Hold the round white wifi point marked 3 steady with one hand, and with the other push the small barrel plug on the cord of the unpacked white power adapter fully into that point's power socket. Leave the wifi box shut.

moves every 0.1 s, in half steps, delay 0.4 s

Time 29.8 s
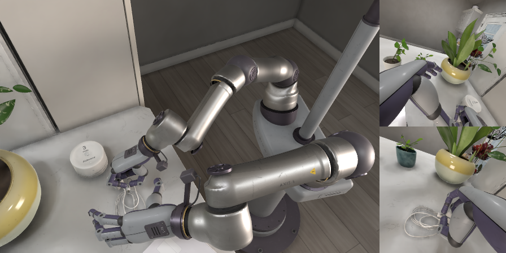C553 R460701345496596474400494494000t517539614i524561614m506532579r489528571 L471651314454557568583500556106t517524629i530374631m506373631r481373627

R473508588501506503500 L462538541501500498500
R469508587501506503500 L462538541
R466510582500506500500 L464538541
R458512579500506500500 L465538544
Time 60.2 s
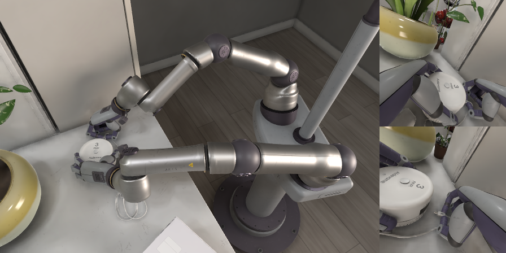C553 R430716396496597476401499511000t518540613i524561613m505532579r489528571 L432701371482557580598501522104t515508636i528386637m506390639r483391634

Li505512503m499511500r496502500
Rt500508496i499492496 Li505512503m499512500r496503500
Rt501512493i499488492m500500501 Li505512503m499511500r496503501
Rt502515491i499486490 Li505512503m499511500r496504501
R500502500i499485490m500501500 Li505512503m499511500r496503501
R500494500 Li505512503m499512500r496503500
R496482499i499486490m500500499 Li505512503m499511500r496502500
R492470498499500502500t501512493i499489492m500500499r500500499 Li505512503m499511500r496502500
R489472496500498506500t501508495i500492495m500499498 Li505512503m499511500r496503501
R482476497501498509500t501508496m500500499 Li505512503m499511500r496503501
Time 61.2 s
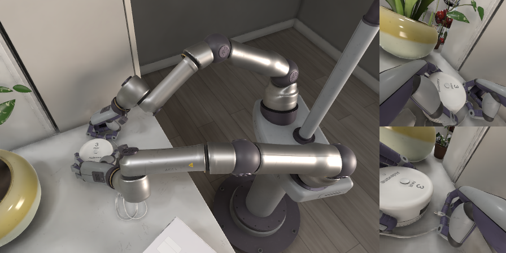C553 R430716396497597477401499511000t518540613i524560614m505532579r489528571 L431701371482557580598501522104t515509636i528386637m505390639r483392635

R478484495503498509500 Li505512503m499511500r496503501
R479490493503496511500i499493495 Li505512503m499511500r496502500
R482492497501496509500 Li505512503m499511500r496502500
R486494498500498506500 Li505512503m499511500r496502500
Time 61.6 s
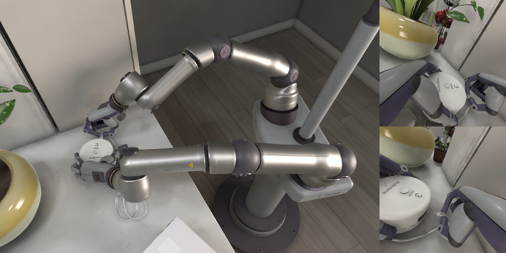C553 R428711396494597477401496510000t517540613i524561614m506532578r489528570 L432701371482557580598501522104t515509636i528386637m506390639r483391635

R490496497 Li505512503m499511500r496503500
R496498499499500502500 Li505512502m499511500r496503500
Li505512503m499511500r496503501
Li506511503m499511500r496504501
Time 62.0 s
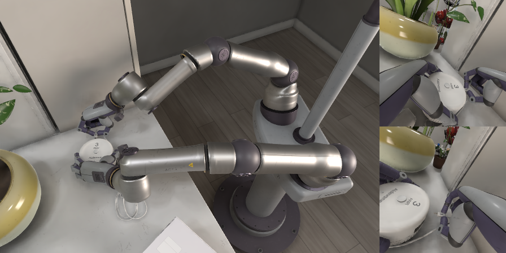C553 R424708395488597478401489508000t517540613i524561614m505532578r489528570 L432701371482557580598501522104t515509636i528386637m505390639r483391635

Li506511503m499511500r496504501
Li505512503m499511500r496502500
Li506512503m499511500r496502500
Li506512503m499511500r496502500
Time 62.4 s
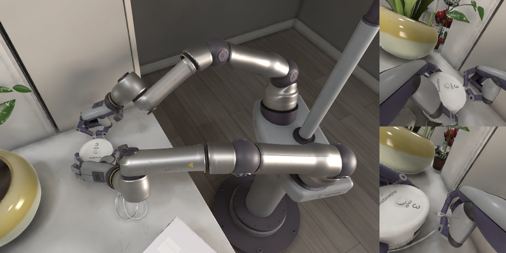C553 R423708394487597478401488508000t517540613i524561614m505532578r489528570 L432701371482557580598501522104t515509636i528386637m505390639r483392635

Li506512503m499511500r496503501
Li506512503m499511500r496503501
Li506512503m499511500r496503501
R499500497 Li506512503m499511500r495502500
R500500492496502499500 Li506512503m499511500r495502500
R502502486494504500500 Li506512503m499511500r495502500
R503502484494504500500 Li506512503m499511500r496503500
R503500484 Li506512503m499511501r496503500
R503498484498502499500 Li506512503m499511500r496503501
R502500486 Li506512503m499511500r496503501
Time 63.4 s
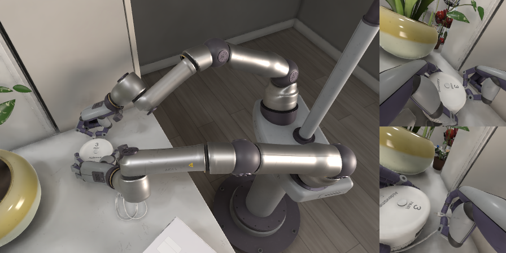C553 R423708393487596476401489509000t517540613i524561614m506532578r489528570 L432701371482557580598501522104t515509636i528386637m505390639r483391635

R501500490 Li506512503m499511500r496503501
R500500494 Li506512503m499511500r495502500
Li506512503m499511500r495502500
Li506512503m499511500r495502500
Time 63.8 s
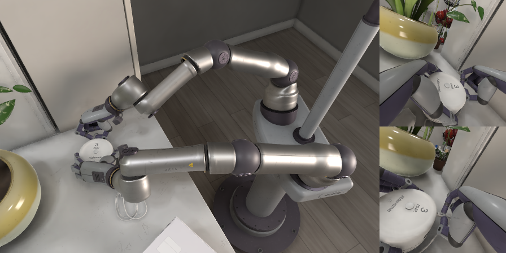C553 R424708390487596474401489511000t517540613i524561614m505532578r489528570 L432701371482557580598501522104t515509636i528386637m505390639r483392635

Li506512503m499511500r496503500
Li506512503m499511500r496503501
Li506512503m499511500r496503501
Li506512503m499511500r496503501
Li506512503m499511500r495502500
Li506512503m499511500r495502500
R499500497 Li506512503m499511500r495502500
R499500496 Li506512503m499511500r495503500
R502500494 Li506512503m499511500r495503500
R501500496 Li506512503m499511500r496503501
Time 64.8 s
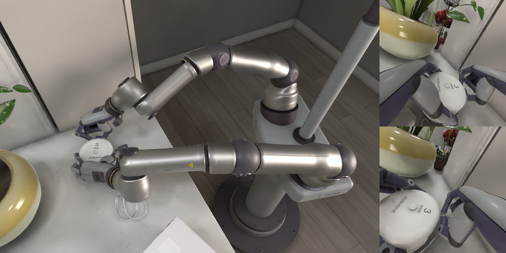C553 R424708389486596474401489511000t517540613i524561614m506532578r489528570 L432701371482557580598501522104t515509636i528386637m506390639r483392635

R499500496 Li506512503m499511500r496504501
R499500496 Li506512503m499511500r496503501
Li506512503m499511500r495502500
R501500496 Lt502481504i506512503m499511500r495502500
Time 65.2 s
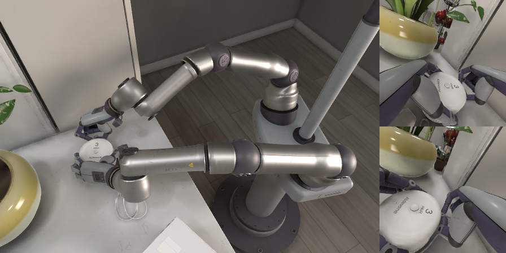C553 R424708388486596474401489511000t517540613i524561614m505532578r489528570 L432701371482557580598501522104t515509636i528386637m506390639r483392634

R502500494 L499502502i506512503m499511500r495502500
Rt502508495i499492495 L501502504i506512503m499511500r495503501
R500500492t502510494i499491494m500500501 Li506512503m499511500r496503501
Rt503511493i499489493 L500502506i506512503m499511500r495502500
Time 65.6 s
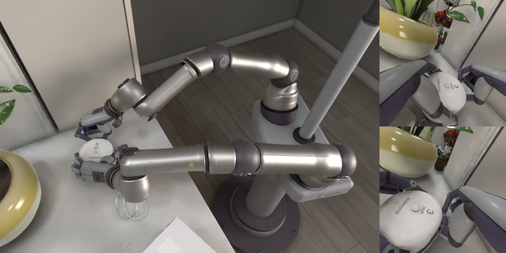C553 R424708387487596474401489511000t517540613i524561614m506532578r489528570 L432701371482557580598501522104t515509636i528386637m506390639r483392635

Rt503513492i499488491 Li506512503m499511500r495502500
R502500492t504514491i499487490 Li506512503m499511500r495502500
Rt504516490i499485489 Li506512503m499511500r495503501
Li506512503m499511500r495503501
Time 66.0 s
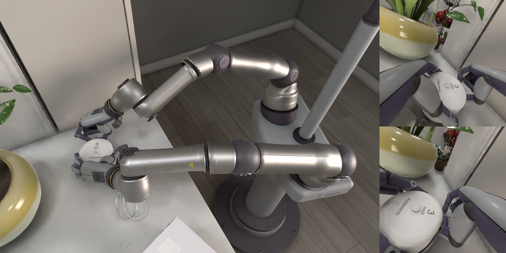C553 R424708387487596474401489512000t516540613i524561614m506532578r489528570 L432701371482557580598501522106t516511636i528386637m505390639r483392635

Li506512503m499511500r495503500
Li506512503m499511500r495502500
Li506512503m499511500r495502500
Li506512503m499511500r495503501
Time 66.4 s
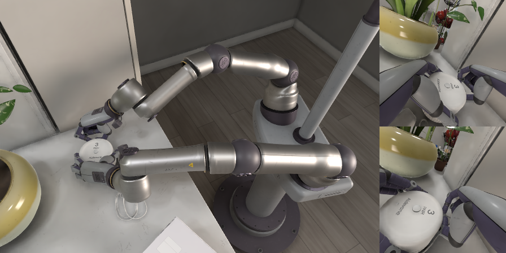C553 R424708387487596474401489512000t516540613i524560614m505532579r489528570 L432701371481557580598501522106t516511636i528386637m506390639r483392635

Li506512503m499511500r496503501
Li506512503m499511500r495503501
Li506512503m499511500r495502500
R502500494 L500502506i506512503m499511500r495502500
R501500498 L501502504i506513503m499511500r495502500
R502500501 Li506513503m499511500r495503500
R501500503 L499502502i506513503m499511500r495503501
Lt501480504i506512503m499511500r496503501
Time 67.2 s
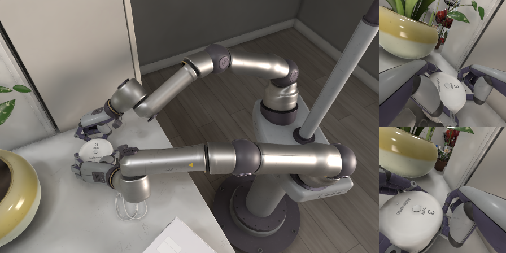C553 R424708387487596474401489512000t516540613i524560614m506532579r489528570 L432701371481557580597501522106t516511636i528386637m505390639r483391635

Rt503514492i499487491m500500499 Li506512503m499511500r496503501
R500502500t503510494i499490494 Li506512503m499511500r495502500
Rt503508495i500493495 Li506512503m499511500r495502500
Li506512503m499511500r495502500
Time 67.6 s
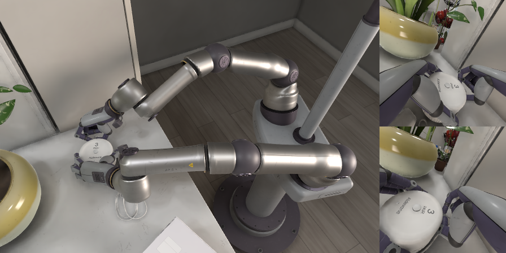C553 R424708387486596474401489511000t517540613i524560614m506532579r489528570 L431701371482557580598501522106t516511636i528386637m506390639r483392635

R499502497 Li506512503m499511500r495502500
Li506512503m499511500r495503500
R501502498t502509495i499491495 Li506513503m499511500r496503501
Rt502511494i499490494 Li506513503m499511500r496503501
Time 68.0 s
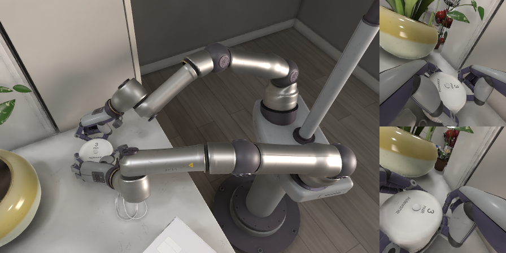C553 R424708387486596474401489511000t517540613i524560614m506532578r489528570 L431701371482557580598501522106t516511636i528386637m506390639r483392635

R501500498t502512493i499489492 Li506512503m499511500r496503501
Rt503514492i499487491 Li506512503m499511500r495502500
R501498496t503515491i499486490 Li506512503m499511500r495502500
Rt503516490i499485489 Li506512503m499511500r495502500
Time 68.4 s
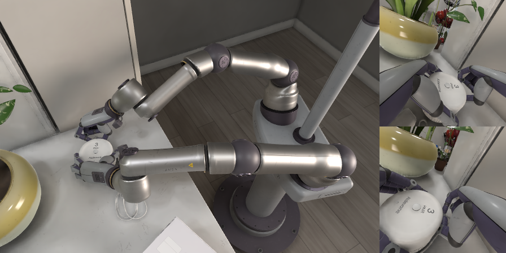C553 R424708387486596474401489511000t517540613i524561614m506532578r489528570 L431701371482557580598501522106t516511636i528386637m505390639r483392635

Li506512503m499511500r496503500
Li506512503m499511500r496503501
Li506513503m499511500r496503501
Li506513503m499511500r496503501
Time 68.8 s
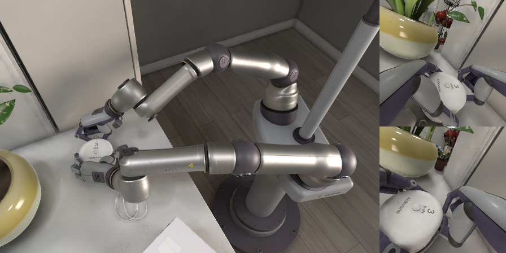C553 R424708387486596474401489511000t517540613i524560614m506532578r489528570 L431701371482557580598501522106t516511636i528386637m506390639r483392634

Li506513503m499511500r495502500
Li506512503m499511500r495502500
Li506512503m499511500r495502500
Li506512503m499511500r496503500
R500500500 Li506512503m499511500r496503501
R499500502 Li506513503m499511500r496503501
R499500504 Li506513503m499511500r496503501
Rt503513492i499489492 Li506513503m499511500r495502500
R499498502t502509495i499492495 Li506512503m499511500r495502500
R500498500t502508495i499493495 Li506512503m499511500r495502500
R501498498 Li506512503m499511500r496503500
Li506513503m499511500r496503501
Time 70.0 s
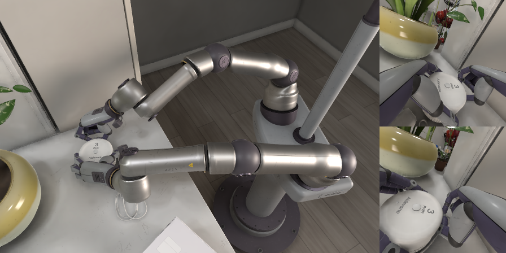C553 R424708387487596474401489511000t517540613i524560614m505532578r489528570 L431701371482557580598501522106t516511636i528386637m505390639r483392635

R501502498 Li506513503m499511500r496503501
R499502497 Li506513503m499511500r496503501
Li506512503m499511500r495502500
Li506512503m499511500r495502500
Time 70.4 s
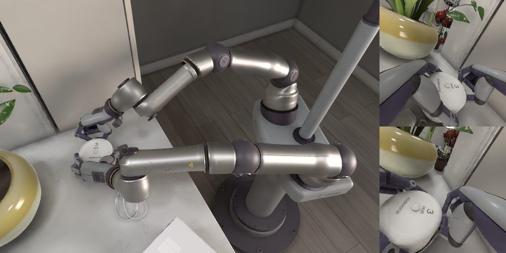C553 R424708387486596474401489511000t517540613i524561614m505532578r489528570 L431701371482557580598501522106t516511636i528386637m505390639r483392634

Li506512503m499511500r495502500
R499502497t502509495i499491495 Li506513503m499511500r496503500
Rt503511494i499490494 Li506513503m499511500r496503501
Rt503512493i499489492 Li506513503m499511500r496503501
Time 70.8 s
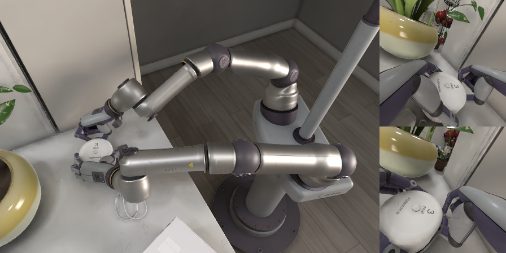C553 R424708387486596474401489511000t517540613i524561614m506532578r489528570 L431701371482557580598501522106t516511636i528386637m506390639r483392635

R501502498t503514492i499487491 Li506513503m499511500r496503501
Rt503516490i499486489 Li506512503m499511500r495502500
R498502499i499485489 Li506512503m499511500r495502500
Li506513503m499511500r495502500
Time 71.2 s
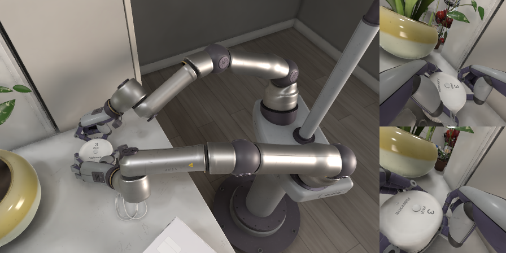C553 R424708387486596474401489511000t517540613i524561614m505532578r489528570 L431701371482557580598501522106t516511636i528386637m505390639r483392635

R501502498 Lt500479504i506513503m499511500r496503501
Rt504517490 Li506513503m499511500r496503501
R501500498 Li506513503m499511500r496503500
Li506513503m499511500r495502500
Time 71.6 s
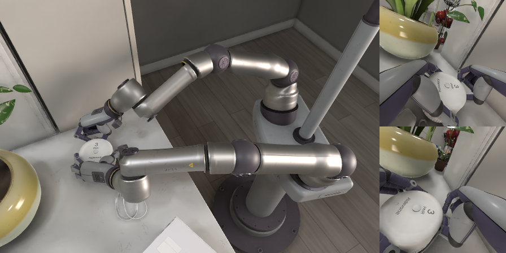C553 R423708387486596474401489511000t517540613i524560614m505532578r489528570 L431701371482557580598501522106t516511636i528386637m505390639r483391634

R501500498 Li506513503m499511500r495502500
Li506513503m499511500r496503501
Lt501479504i506513503m498511500r496503501
Li506513503m498511500r496503501
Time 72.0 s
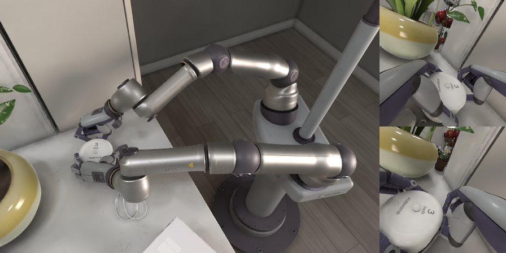C553 R424708387486596474401489511000t517540614i524560614m505532578r489528570 L431701371482557580598501522106t515511636i528386637m506390639r483392634

Li506513503m498511500r495502500
Li506513503m498511500r495502500
Li506513503m498511500r495502500
Li506513503m498511500r496503501
Li506513503m498511500r496503501
R501500496 L501502504i506513503m498511500r495503500
R502500492 Li506513503m498511500r495502500
R501500490 L500502506i506513503m498511500r495502500
R501500490 L500502508i506513503m498511500r496503501
R502500488 L501502511t502479504i506513503m498511500r496503501
L500502513i506513503m498511500r496503501
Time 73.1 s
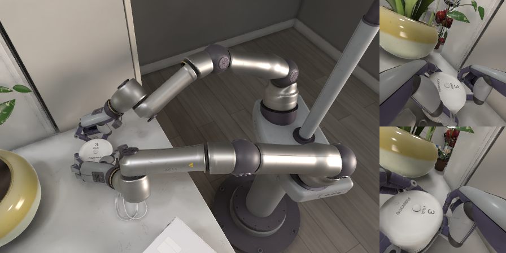C553 R424708387486596474401489511000t517540614i524560614m505532578r489528570 L431701371482557580598501522106t515511636i528386637m506390639r483391634

R503502490 Li506513503m498511500r495502500
R503502490 Li506513503m498511500r495502500
Li506513503m498511500r495502500
L500504515i506513503m498511500r495503501
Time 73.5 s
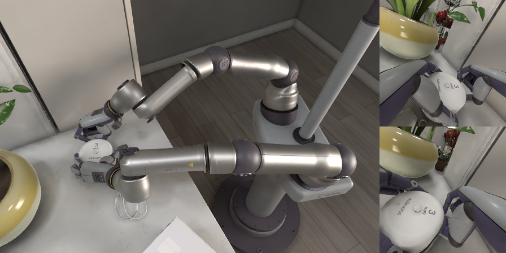C553 R424708386486596474401489512000t516540614i524560614m505532578r489528570 L431701371481557580597501523106t515511636i528386636m506390639r483391635

Li506513503m498511500r495503501
Li506513503m498511500r495503501
Li506513503m498511500r495502500
Li506513503m498511500r495502500
Rt505517489i499485488 Li506514503m498511500r495503500
Rt505519488i499484487 Lt503469504i505519504m498515500r496505501
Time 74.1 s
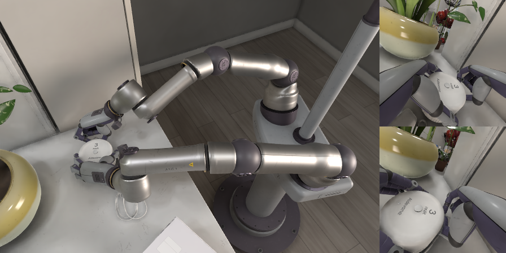C553 R424708386486596474401489512000t516540613i524560614m506532578r489528570 L431700371481557580597500523106t515511636i528386636m505390639r483391634

R504502489 L501504517t503468504i505520504m498515500r496505501
R504502487i499483487 Lt503468503i505520504m498515500r496505501
L498504518i505520504m498516500r496505501
R502502486 L500504519t502469503i505521504m498516500r496505501
R503502484 L500504521i505521504m498516500r496505501
Li505521504m498516500r495505501
Lt502463502i499520504m500512499r500504500
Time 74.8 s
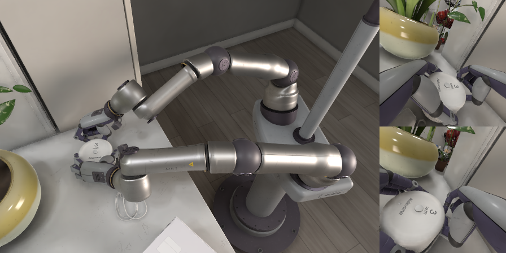C553 R424708385486596474401489512000t516540613i524560614m506532578r489528570 L431700371481557580597500523104t516508636i528386636m505390639r483391634

hold
hold
L500504519i499521504m500513500r500506501
hold
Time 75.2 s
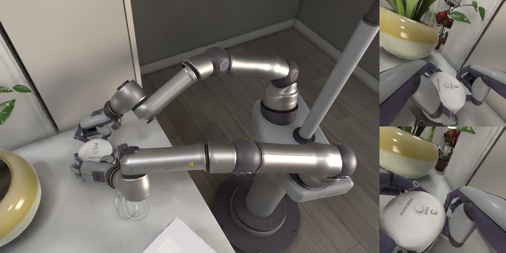C553 R424708385486596474401489512000t515540613i524560614m506532578r489528570 L431700371481557580597500523103t515508636i528386636m506390639r483391635

hold
R504502489t506517489i499485488 L501504517
R503502490t503508495i500493495 L500504515
R501502496t500499500i500501500 L501504509
R502502501 L501504504
R501500503t500498501i500502500 L501502503
R501502504t500497500i500502500 L501502503
R500502508t500496501i500503500
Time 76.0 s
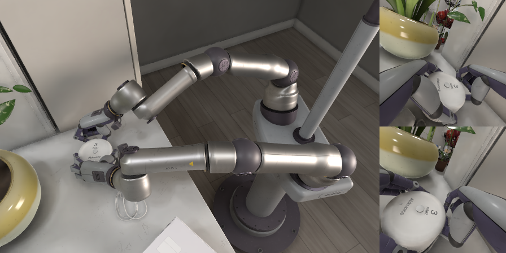C553 R423708385486596474401489512000t515540613i524560614m505532578r489528570 L431700371481557580597500523103t515506636i528385636m506389638r483391634

R498500512t500497500i500503500
R498502512m500500505r500500505
R498504512t501500499m500502510r500501510
Rm500502510r500501512
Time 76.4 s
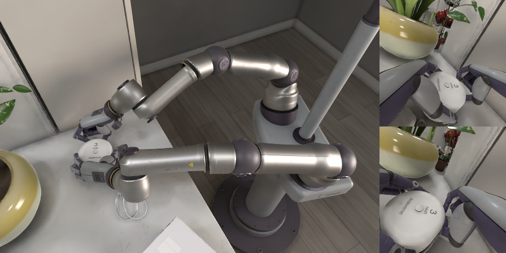C553 R424708386487596474401489511000t516538614i524563614m506532578r489528570 L431701371481557580597500522103t516506636i528385636m506389638r483391634

Rt501501499m500503510r500502510
R500502500m500503509r500502508
Rm500502508
Rt501503500i500497500m500502506r500501503 Lt502465502i498523504m500514500
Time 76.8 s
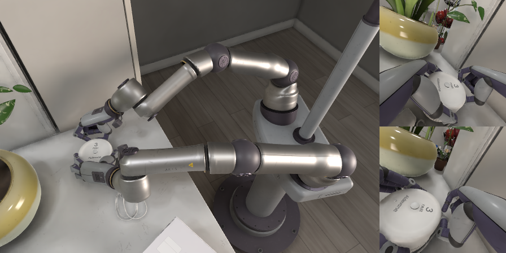C553 R423709388487596474401489511000t516535614i524566614m505532583r489528575 L431701371481557580598500522103t516506636i528385636m506389638r483391634

R499500502t501505500i500495500
Ri499495500r500500501 Lt502464502
Rt500503500i500495500
Ri500495500
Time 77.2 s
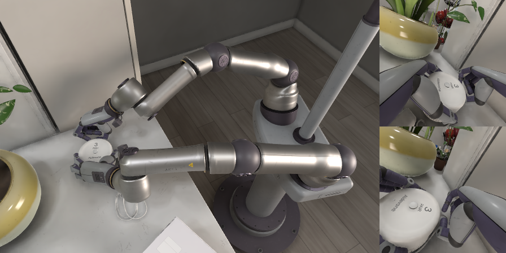C553 R423709388486596474401489511000t517536613i524566614m505536595r489530587 L431701371482557580598501522103t516506636i528385636m505389638r483391634

Rt500502500i500495500
Rt500503500i500500499
Rt500504499i500501499
Rt500504499
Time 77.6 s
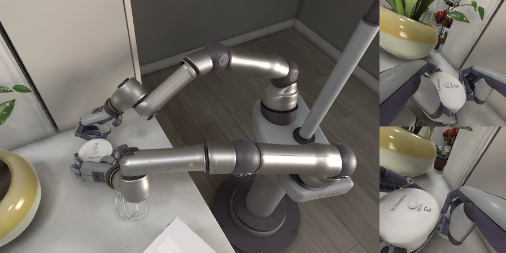C553 R423709389486596474401489511000t518541613i524560614m506537598r489531588 L431701371482557580598500522103t516506636i528385636m506389638r483391634

R499500496t500503500
R500500492t500503500
R502500488 L501502504
R503500484 L500502508
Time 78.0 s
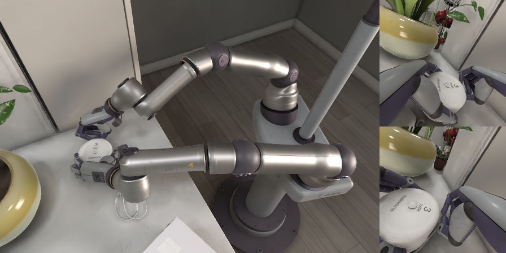C553 R423709389486596474401489511000t517543613i524559615m505537598r489531588 L431701371482557580598501522103t516506636i528385636m505389638r483391634

R503500484i500499499 L499502510
R503500482 L500502513
R503500482t503501497i500496497m500499500r500500499 L500502515
R503500482t504508493i499489492m500498496r500499496 L499502516
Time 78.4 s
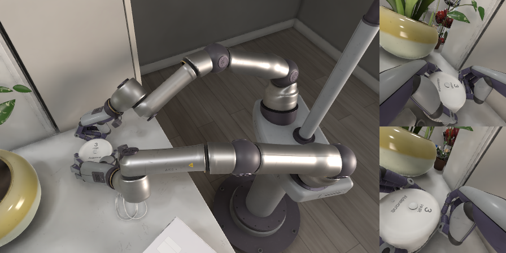C553 R423709388487596474401489512000t516545614i524560615m506537598r489531588 L431701371481557580597501522103t516506636i528385636m505389638r483391634

R504500480t506515489i499484488m500498495r500498495 L500502519
R504498480t506517488i499484487m500498495r500499495 L500502521
R507500477t507516490m500498495r500499495 L499502523
R508500475i499486489m500498495r500499495 L500504525
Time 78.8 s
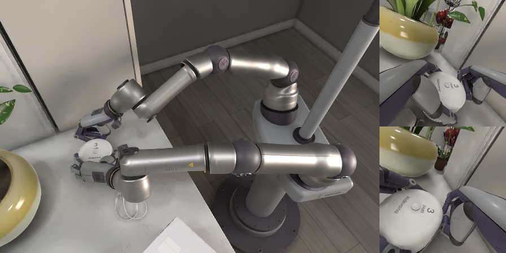C553 R423709387487596474401489512000t514544613i524561614m505536597r489531588 L431701371481557580597500523103t515506636i528385636m506389638r483391634

R508500473t507514492m500498495r500499495 L500504527
R508502475m500499495r500499495 L497504529
Rm500499495r500499495
R509502478m500499495r500500495 L500506527
